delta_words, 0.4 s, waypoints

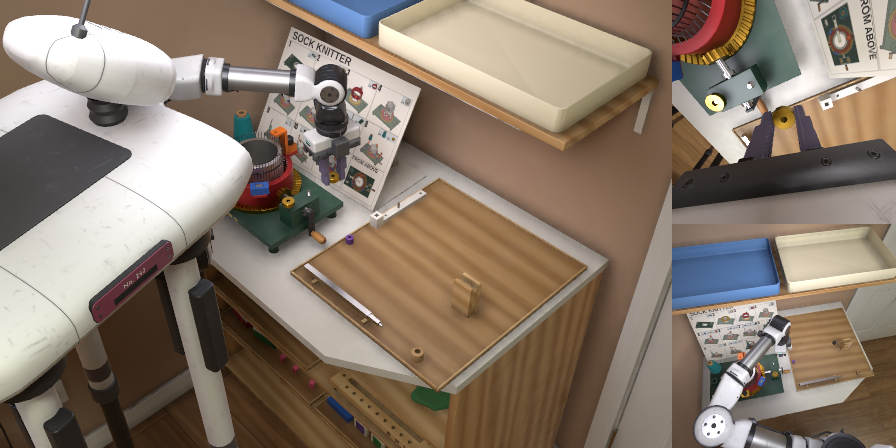R -28 1034 1339, 0 100 0, 86 0 51, 27. Base. Camera 1179, -1 66 75, 100 2 0

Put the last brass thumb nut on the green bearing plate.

R left 49 down 5 away 9 ccw 25 close 27 B500500500
